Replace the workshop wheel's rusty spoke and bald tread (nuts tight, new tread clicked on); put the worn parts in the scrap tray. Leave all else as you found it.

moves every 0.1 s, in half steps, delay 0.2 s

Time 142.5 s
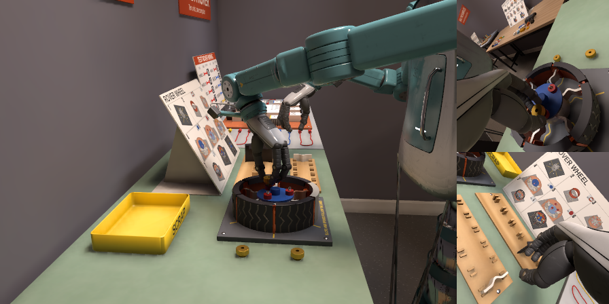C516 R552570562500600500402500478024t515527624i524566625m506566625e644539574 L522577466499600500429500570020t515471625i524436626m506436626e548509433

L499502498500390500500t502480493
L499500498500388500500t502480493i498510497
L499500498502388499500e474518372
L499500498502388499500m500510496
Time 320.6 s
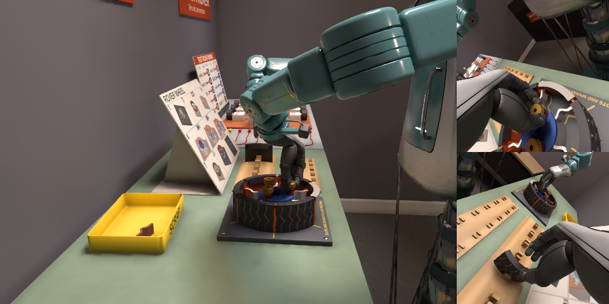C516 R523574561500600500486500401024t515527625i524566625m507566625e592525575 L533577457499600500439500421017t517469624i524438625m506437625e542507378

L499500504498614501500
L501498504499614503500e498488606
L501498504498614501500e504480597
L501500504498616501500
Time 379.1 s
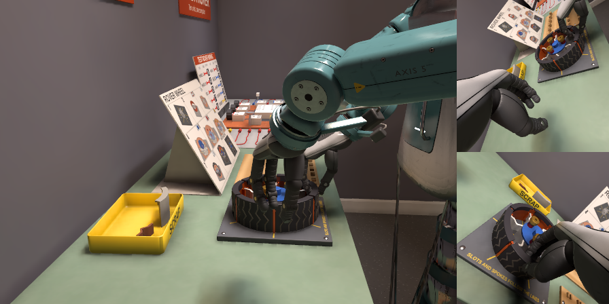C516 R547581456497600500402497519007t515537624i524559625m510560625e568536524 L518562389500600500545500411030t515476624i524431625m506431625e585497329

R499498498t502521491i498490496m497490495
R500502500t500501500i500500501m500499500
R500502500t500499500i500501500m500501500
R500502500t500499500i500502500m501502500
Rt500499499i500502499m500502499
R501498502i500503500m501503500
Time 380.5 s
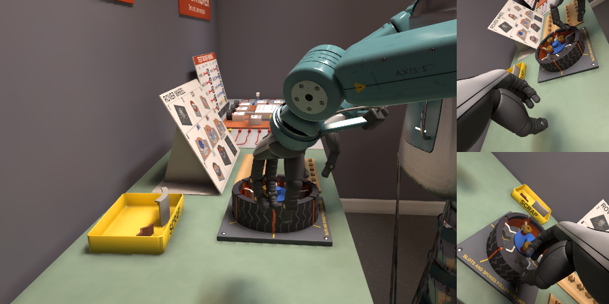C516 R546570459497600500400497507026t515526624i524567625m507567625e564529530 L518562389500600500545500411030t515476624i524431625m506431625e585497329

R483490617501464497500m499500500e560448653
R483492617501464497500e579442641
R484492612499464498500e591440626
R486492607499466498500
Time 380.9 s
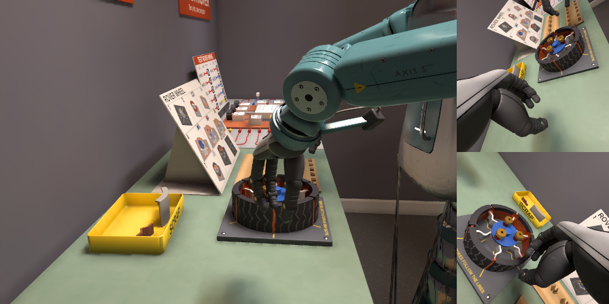C516 R543564481498600500402498480026t515526625i523567625m507567625e571519559 L518562389500600500545500411030t515476624i524431625m506431625e585497329

R488494588499472498500
R490494562499482498500
R494496533499490498500
hold
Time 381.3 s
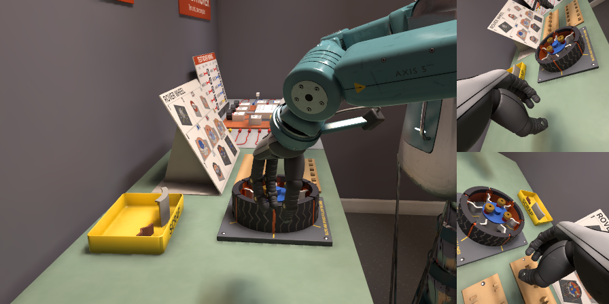C516 R540562502499600500410499457026t515526625i523567625m506567625e589508581 L518562389500600500545500411030t515476624i524431625m506431625e585497329

hold
hold
hold
hold
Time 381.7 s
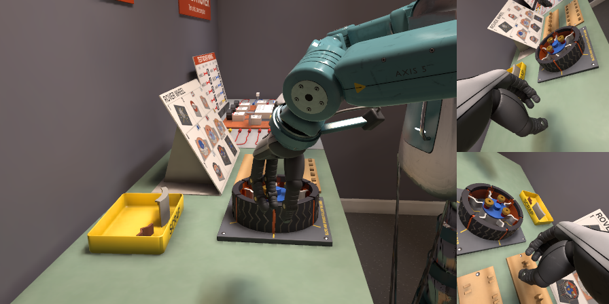C516 R539562507500600500412500453026t515526625i523567625m506567625e593505584 L518562389500600500545500411030t515476624i524431625m506431625e585497329

hold
hold
hold
hold
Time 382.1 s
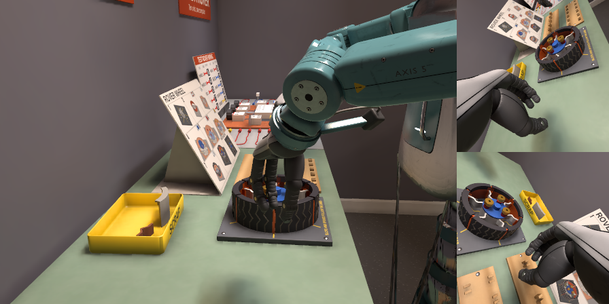C516 R539562507500600500412500453026t515526625i523567625m506567625e593505584 L518562389500600500545500411030t515476624i524431625m506431625e585497329

hold
hold
hold
hold
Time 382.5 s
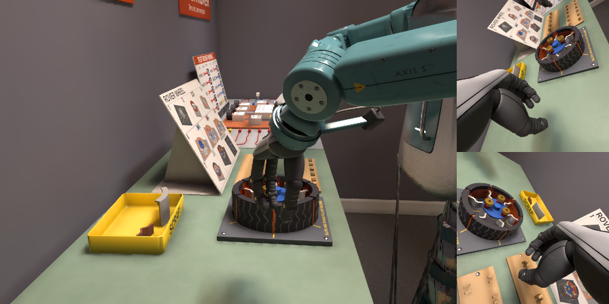C516 R540562507500600500411500453026t515526625i523567625m506567625e593505584 L518562389500600500545500411030t515476624i524431625m506431625e585497329

done
